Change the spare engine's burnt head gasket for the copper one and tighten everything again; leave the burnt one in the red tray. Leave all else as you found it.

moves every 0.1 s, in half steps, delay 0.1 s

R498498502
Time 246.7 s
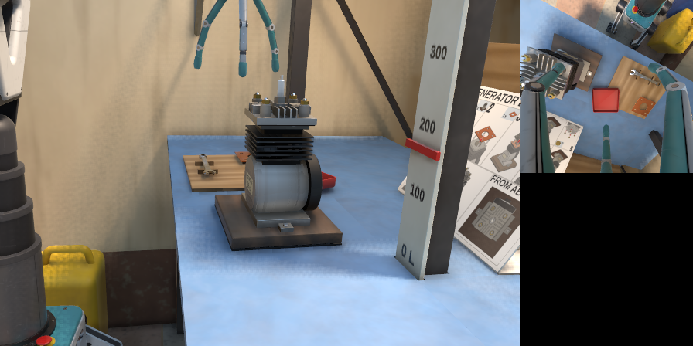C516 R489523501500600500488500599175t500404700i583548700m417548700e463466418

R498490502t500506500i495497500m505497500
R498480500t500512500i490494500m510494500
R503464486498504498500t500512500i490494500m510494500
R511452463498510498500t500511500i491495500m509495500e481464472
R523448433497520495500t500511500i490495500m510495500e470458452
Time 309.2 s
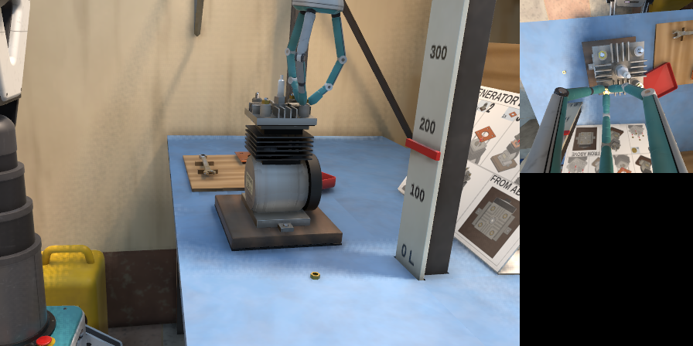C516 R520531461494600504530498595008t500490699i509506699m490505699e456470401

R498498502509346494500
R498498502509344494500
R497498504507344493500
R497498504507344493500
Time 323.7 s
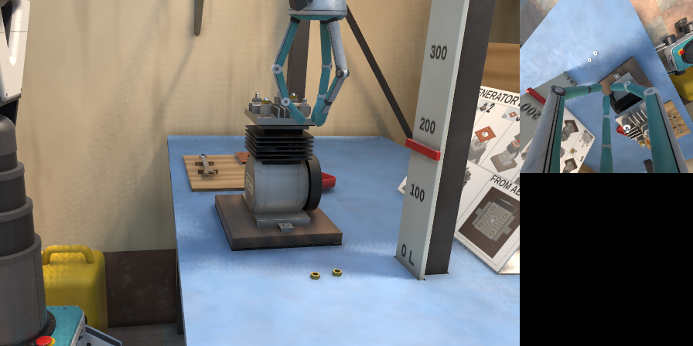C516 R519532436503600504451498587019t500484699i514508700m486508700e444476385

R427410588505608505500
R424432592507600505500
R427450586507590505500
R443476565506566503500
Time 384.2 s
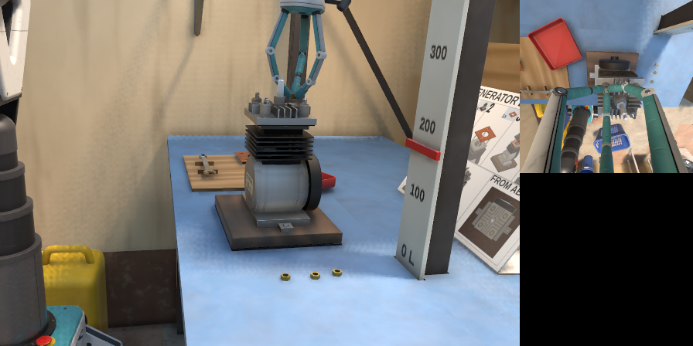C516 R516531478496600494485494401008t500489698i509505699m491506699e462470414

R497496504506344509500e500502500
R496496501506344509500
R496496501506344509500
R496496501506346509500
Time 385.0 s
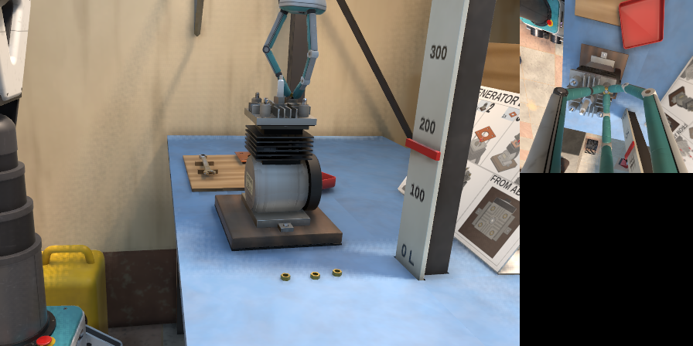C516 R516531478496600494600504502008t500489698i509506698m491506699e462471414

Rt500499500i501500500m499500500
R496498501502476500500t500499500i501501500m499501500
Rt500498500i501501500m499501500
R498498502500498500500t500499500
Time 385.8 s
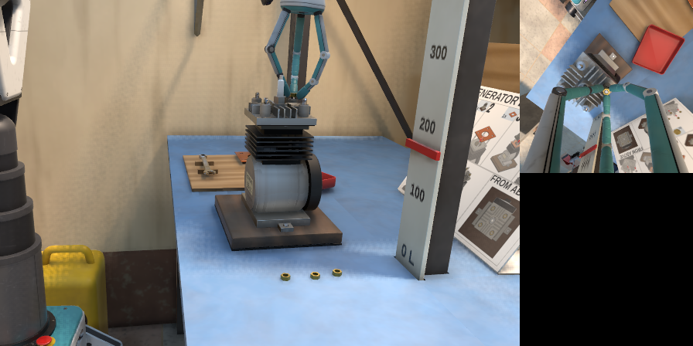C516 R516531478496600494591506542014t500487699i511507699m489507700e462472414

R498492502494648491500e498490500
R498496502494654491500
R498496502494656489500
R498496502494656491500
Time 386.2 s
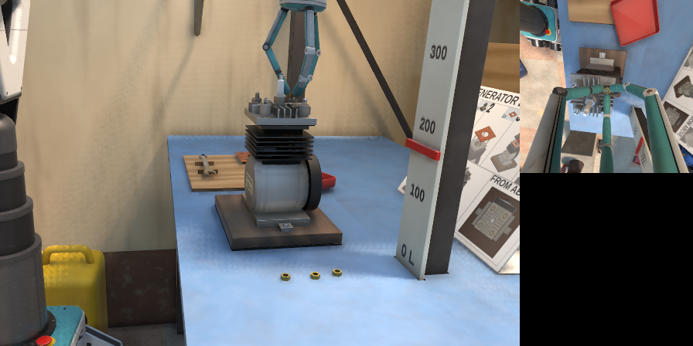C516 R516530478495600494594502467013t500488699i511507699m489507700e462470415

R498496502494654491500t500499500i501500500m498500500
R498498502494654491500t500498501
R498498502494654491500t500497501i502501501
R498498502494656491500m499501500
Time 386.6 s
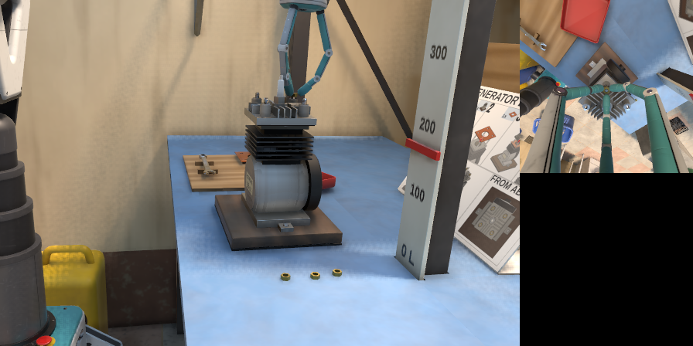C516 R516530478495600494536496407015t500487699i512507699m488507700e462469415

R498498502492656490500e498492500
R498498502492656490500t500499500i501500500
R497498504492656490500
R497496504494656491500
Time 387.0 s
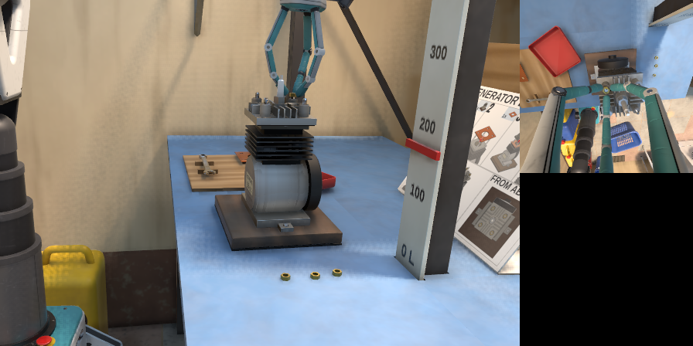C516 R516530478495600494452493413018t500485700i513508700m487508700e462468415

R495496503494654491500
R496496501494654491500
R498498502494654491500
R498498502492656490500
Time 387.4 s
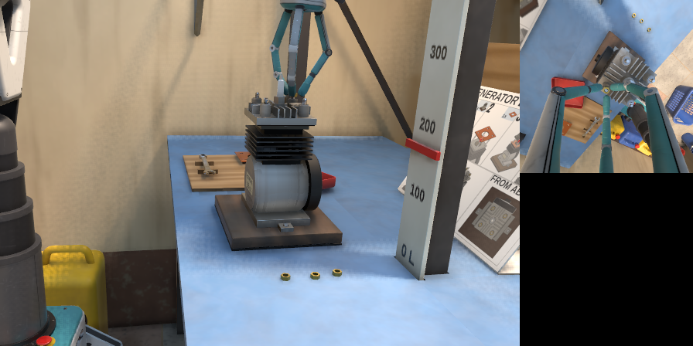C516 R516530478495600494402494481019t500484700i514508699m487508700e462468415

R498498502492656490500
R498498502494656491500e498488500
R498498502494656491500t500503500i498499500m503498500
R498502502494656491500t500505500i496498500m504497500
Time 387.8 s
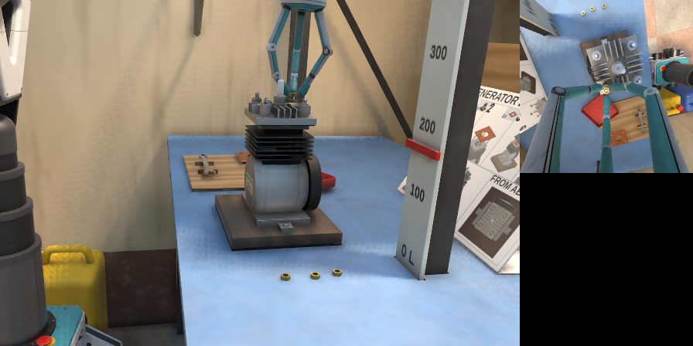C516 R516530478496600494422500563019t500484700i514508699m487508700e462467415

R498504502494648491500t500505500i496498500m504497500
R498506502495606493500t500501500i499500500m501499500
R496502501497560495500t500505498i495497498m506496497
Rt500510496i489494495m512493494
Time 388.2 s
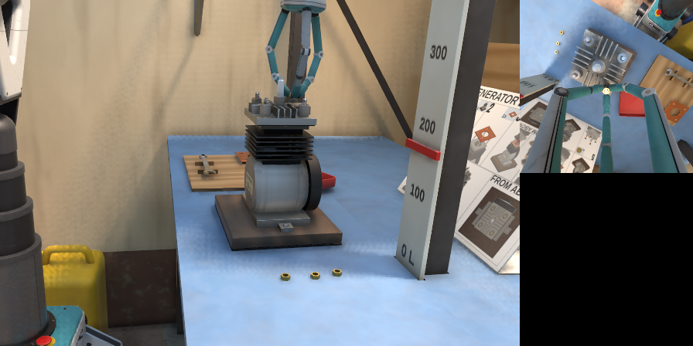C516 R516531478496600494492506599013t500487700i511506700m489507700e461465415

R498498502500508500500t500512495i485491494m516491493
hold
hold
hold
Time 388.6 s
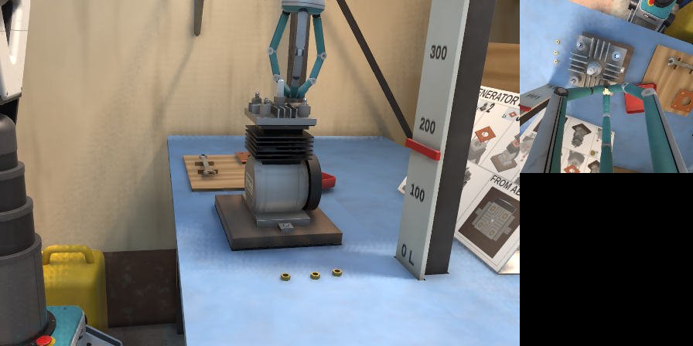C516 R516531478496600494502506600008t500490698i509505699m491506699e461465414

R496496501502452502500
R496496501503402505500
R498496502505364507500
R498496502506350509500
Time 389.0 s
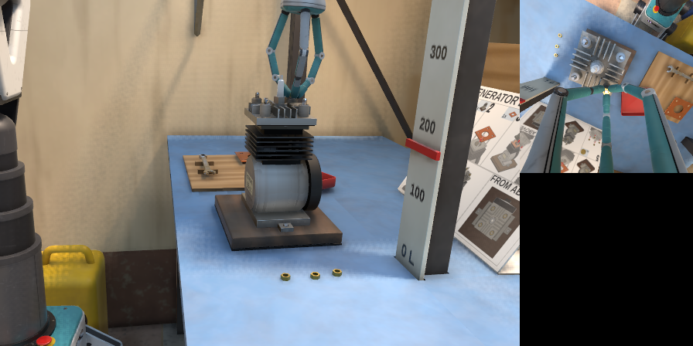C516 R516531478496600494482505598008t500490698i509505699m491506699e461466414

R498496502506346509500
R495498503506346509500
R495496503506346509500
R496496501506344509500e500502500
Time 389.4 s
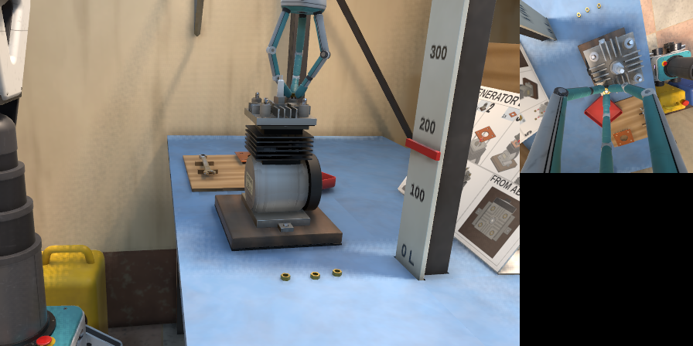C516 R516531478496600494414499551008t500490698i509505699m491506699e462467414

R498496502506344509500
R498496502507344507500
R496498501507344507500
R496496501506344509500
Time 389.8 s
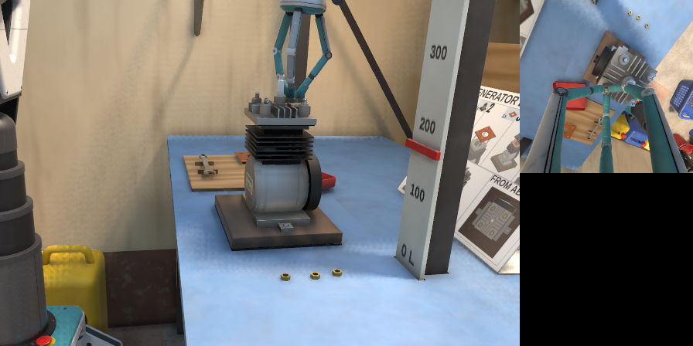C516 R516531478495600494406494468008t500489698i509505699m491506699e462468414

R498496502506344509500
R498496502506346509500
R498496502506346509500
R498496502507346507500
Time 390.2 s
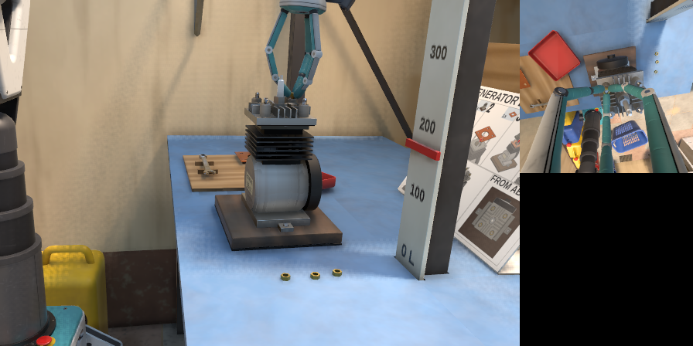C516 R516531478495600494464493407008t500490698i509505699m491506699e462469414

R498496502507344507500
R496496501506344509500
R498496502506344509500
R498498502506344509500
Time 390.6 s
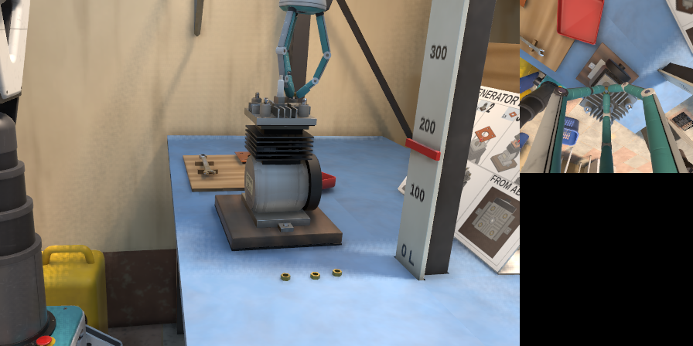C516 R516531478496600494549497413008t500490698i509505699m491506699e462470414

R498498502506344509500e500498500
R498496502506344509500
R498496502506346509500
R497496504504354509500
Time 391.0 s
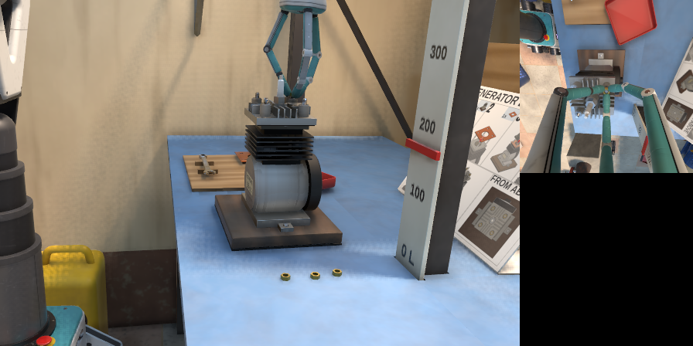C516 R516531478496600494598503481008t500490698i509505699m491506699e462470414

R495494503503394505500t500509497i485493493
R497492504502438502500
R498486502
R498480502t500506498i491496496m509493496
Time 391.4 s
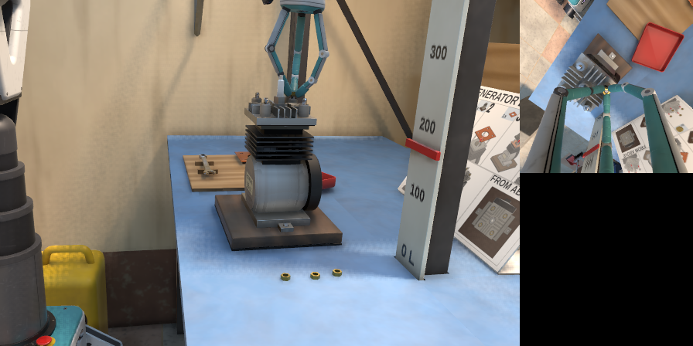C516 R516530478496600494589506545008t500489698i509505698m491506699e462471415

R498472502
R498468502i490496496
R498474502
hold
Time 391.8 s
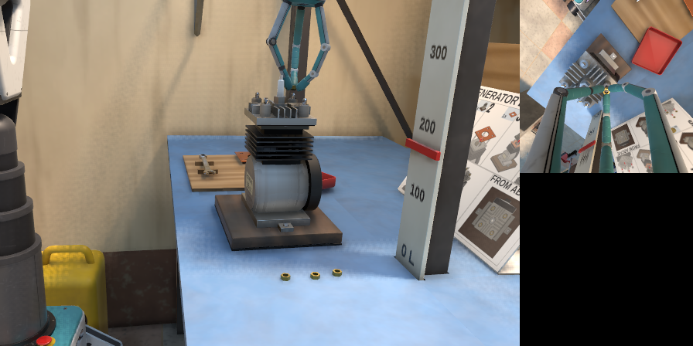C516 R516527478496600494587506548009t500489698i510505698m491506699e462469415

hold
hold
R495484503
R496470499500502500500
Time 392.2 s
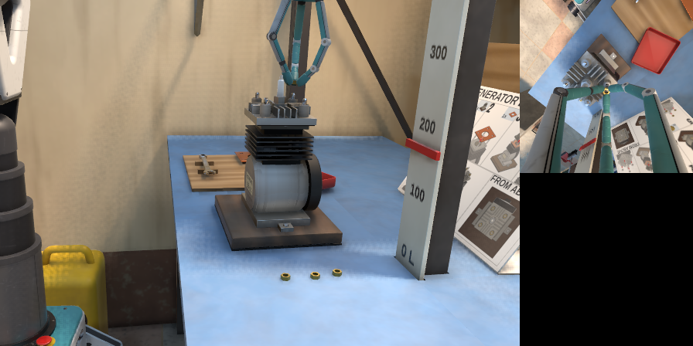C516 R516525478496600494587506548009t500489698i510505698m491506699e462468415

R493446484500508500500
R489432461500520498500e480460476
R480438423499552496500e464458441
R472458389497586493500e451474412
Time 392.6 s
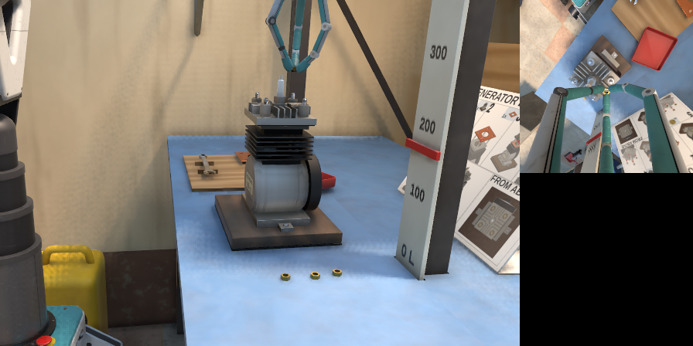C516 R515517474496600494590506542009t500489698i510505698m491506699e461465414

R469494370499612494500e442498394
R467528368499622494500
R471562379499626494500
R473588395499626494500t500507498i489494496m511493495
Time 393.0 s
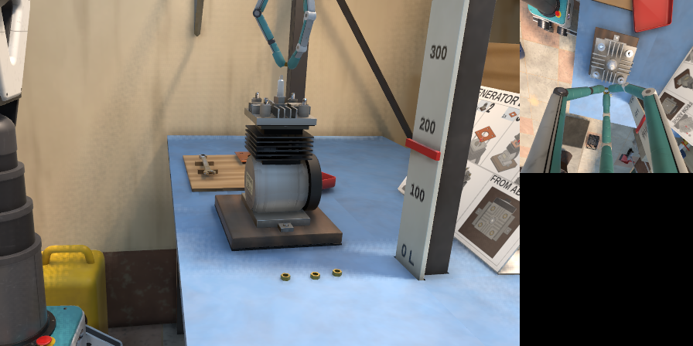C516 R511517454497600496599502484009t500489698i510505698m491506699e452462398

R476608410499628496500t500508498i487493495m513492495
R478618421499628496500t500509497i486493494m514491493
R481626427499628496500t500510497m514491494e448548438
R480628431499628496500e451554444
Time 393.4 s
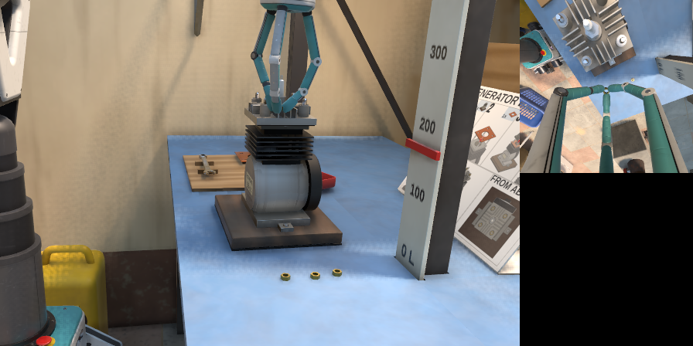C516 R507535439497600497564500423008t500489699i510505698m492505698e443471384

R480628431499628496500
R480630431499628496500
R482628430499626496500
R482628432499626496500
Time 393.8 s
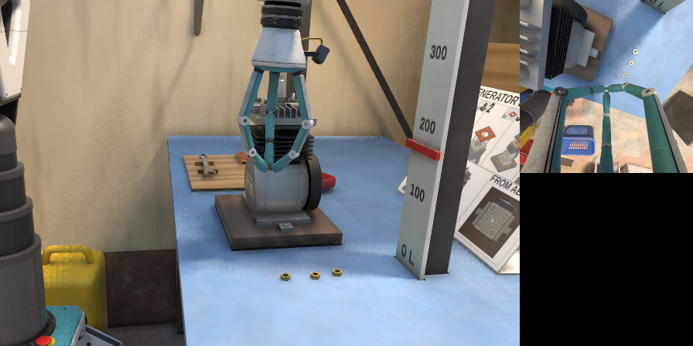C516 R504556427498600498497498400008t500489699i510505698m492505699e435479376

R482626434501626496500
R485624440501620496500
R488610455501596496500
R491592472500566498500
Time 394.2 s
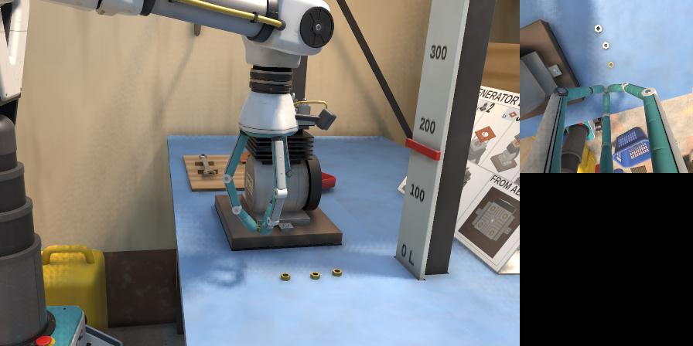C516 R502577417499600500434499425008t500489699i510505698m492505699e429487371

R494566489500536498500
R495544495
R496528499
R496520501t500507498i489495496m510493496e504502503
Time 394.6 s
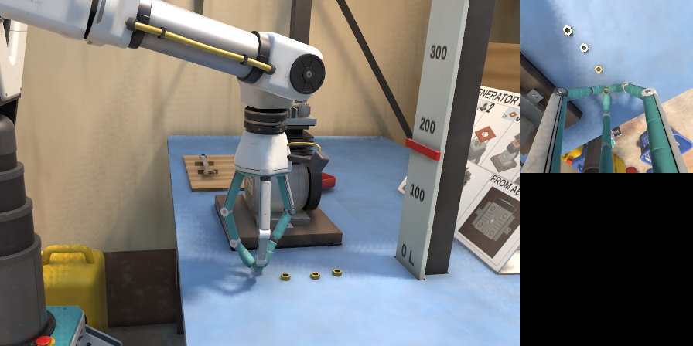C516 R501588414499600500419499441008t500489699i510505698m492505699e428491370

R498512502t500503499i496498499m503498499
Rt500499500i501500500m499500500
Rt500499500i501501500m499501500
Rt500498500i501501500m499501500
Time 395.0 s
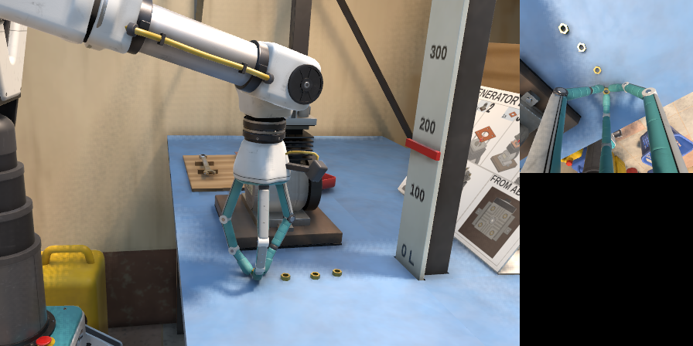C516 R501591414499600500419500441011t500488699i511505699m490506699e428491371

Rt500498500i502501500m498501500
Rt500494500i505503500m494503500
Rt500494500m494503500
Ri504503500
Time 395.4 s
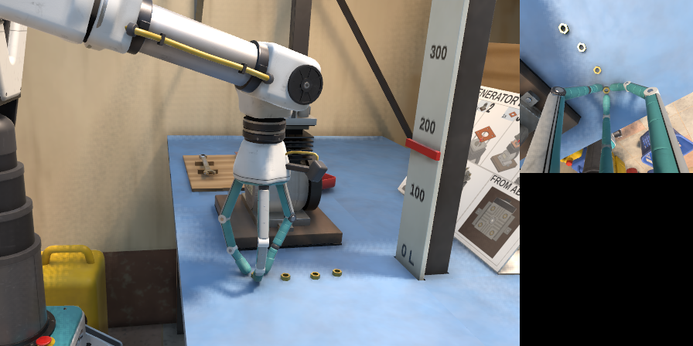C516 R501591414499600500419500441023t500482699i515508699m485509699e428491371

Rm498501500
Ri501501501
Rt500499501
Rm499500500
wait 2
R499484504500498500500t500498500i502502500m498501500
R499466508500492500500
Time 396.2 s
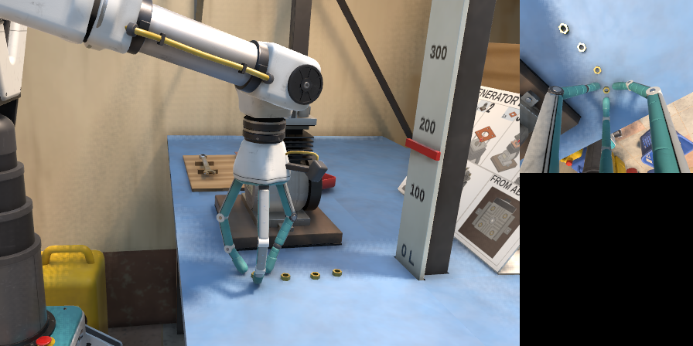C516 R501591414499600500419500441028t500479700i517510700m482510699e428491371

R500432520500470500500
R500402531498446500500
R505374542500424498500
R505358548500410500500
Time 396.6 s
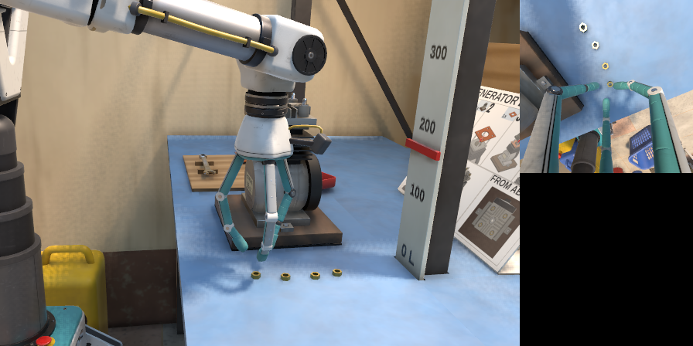C516 R502580417500600500432500427032t500477700i519512700m481511699e428489370

R505350552500404500500
R504348556500402500500e523452518
R504348556500400500500
R504346556498400500500
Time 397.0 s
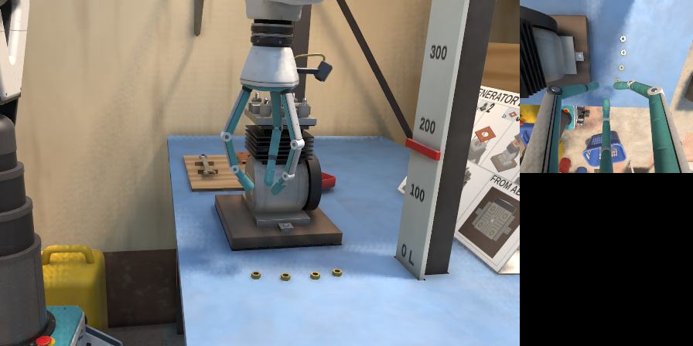C516 R503556425500600500478500402032t500477700i519512700m481511699e430482372

R504348558498400502500
R505350560498400502500
R507356572500400502500
R509366585500400500500
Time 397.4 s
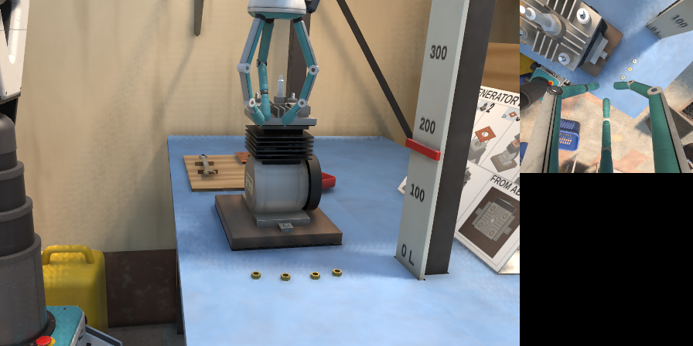C516 R505532434500600500534500406032t500477700i519512700m481511699e436474377

R513390608500400500500e556448571
R515418627500402500500
R516456635500406500500
R515486629500416500500
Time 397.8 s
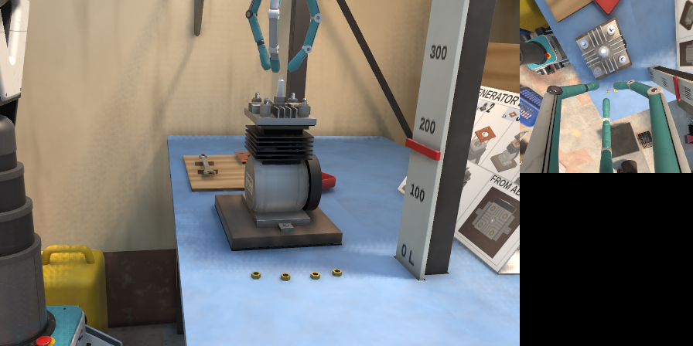C516 R507515451500600500579500438032t500477700i519512700m481511699e445465388

R509510597500438500500
R505520564500460500500
R500518531
hold
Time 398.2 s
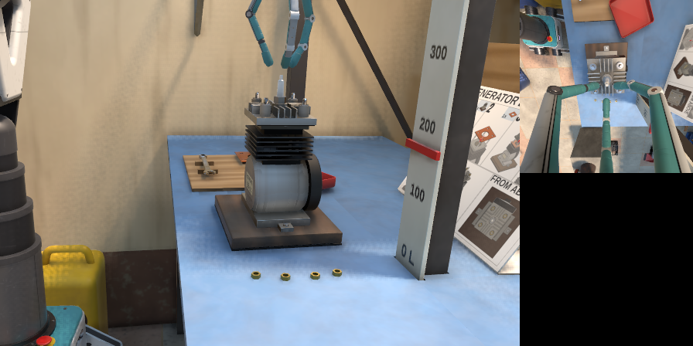C516 R509517467500600500595500468032t500477700i519512700m481511699e453464400

hold
R497498504
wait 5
R498506502
R498516502
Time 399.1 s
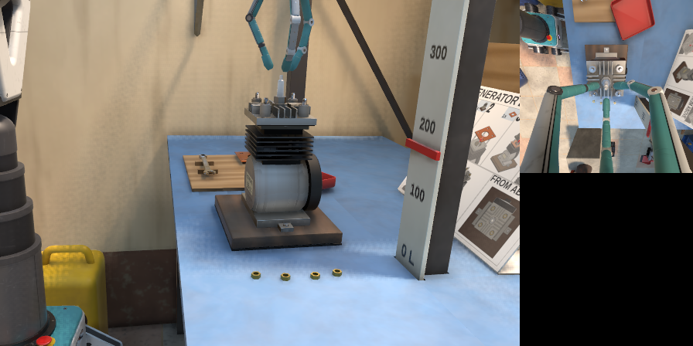C516 R509518467500600500595500470032t500477700i519512700m481511699e454465401

R496536501
R496550501500498500500
R496558501
R498556502
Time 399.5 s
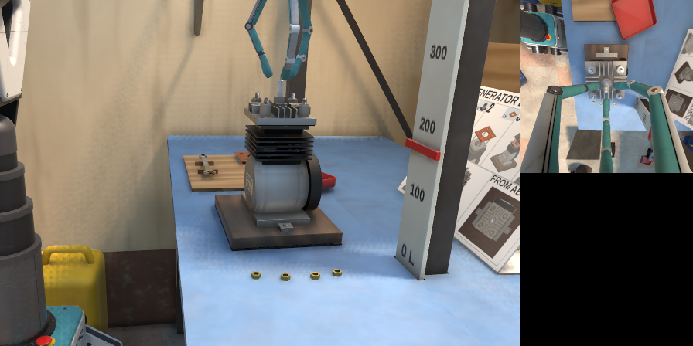C516 R509522467500600500595500470032t500477700i519512700m481511699e454467400

R498544502
R498532502
hold
hold
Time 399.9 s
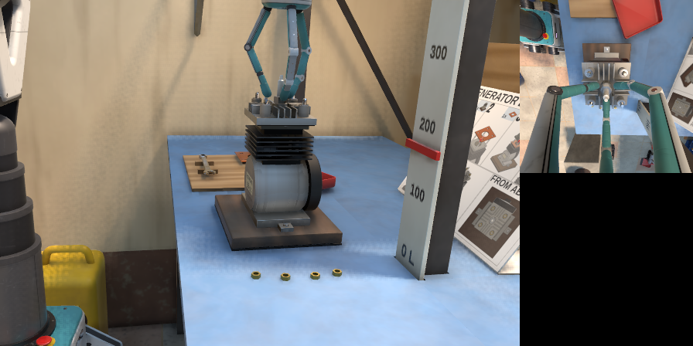C516 R509531467500600500596500471032t500477700i519512700m481511699e454471399

hold
Rt500504500i497498500m502499500
Rt500506500i493495500m507496500
Rt500506500i496497500m509495500
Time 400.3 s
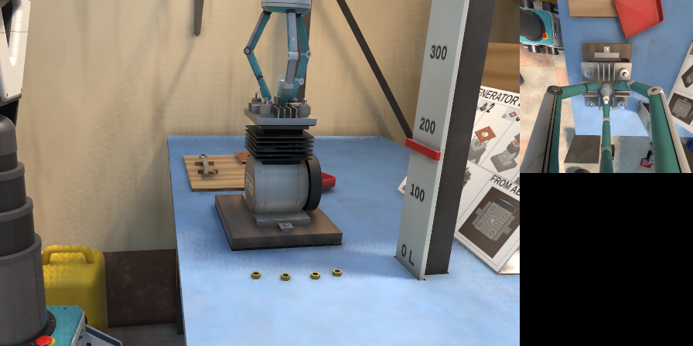C516 R509532467500600500596500471031t500478700i519511700m481511699e454471399

Rt500506500i495497500m504498500
Rt500502500i499500500
R497498504t500508497i489494496m510494496
Rt500515494i481489492m520488492
Rt500518493i478487490m523486490
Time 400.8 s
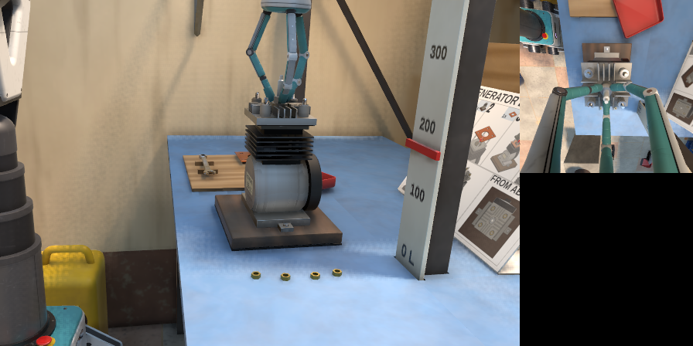C516 R509532467500600500596500471016t500486699i512507699m487507699e454471399

hold
Rt500517493i478487490m523486489
Ri477487490m524486489
Rt500518493i476486489m525485488
Rt500520492i474485487m528484487
Rt500522491i472483486m530483485
Rt500523491i471483486m531482485
Ri470482485m532482484
Rt500524490i469482484m532481483
Ri468482483m533481482
R498494502t500525490i468481483m534480482
R498490502t500526489i466481482m535480481
R498486502t500527488i465480481m536479480
R497478504t500528488i464479480m537478479
R497470504
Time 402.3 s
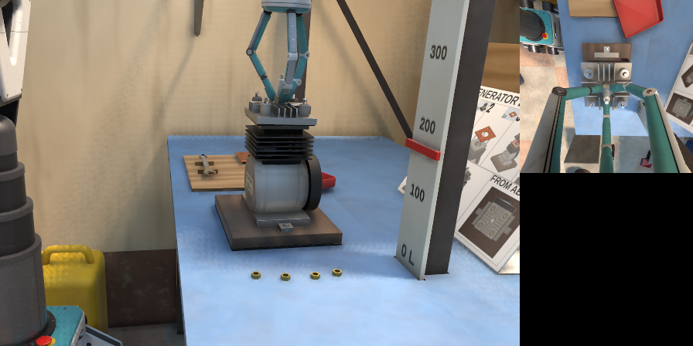C516 R509531467500600500596500471013t500488698i511507699m488507699e454471399

R495464503t500528488i463478479m538477478
R496458501
R496450501
R498448502e497476504
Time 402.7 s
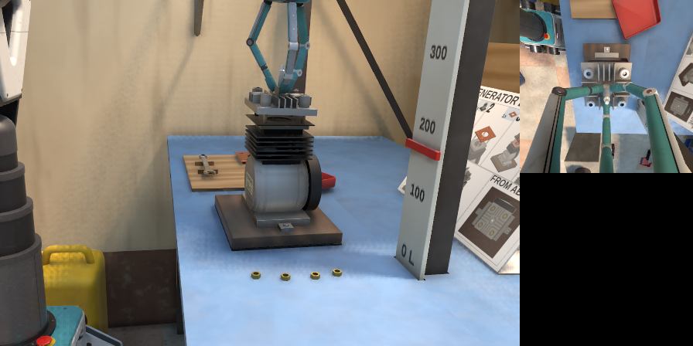C516 R509527467500600500596500471013t500488698i511507699m488507699e454470399

R497450504
R497454504
R497460504
R498468502
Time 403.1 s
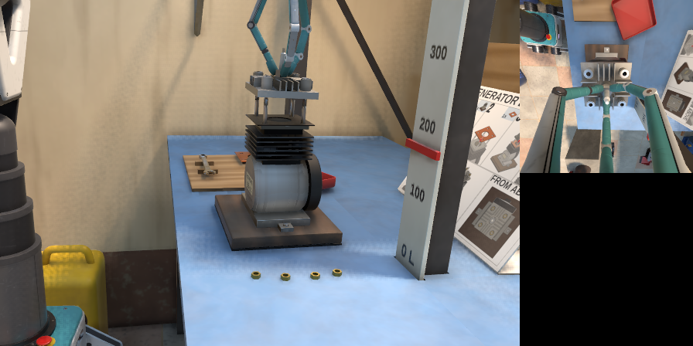C516 R509519468500600500596500471013t500488698i511507699m488507699e454466400

R496476501
R496484501
hold
hold
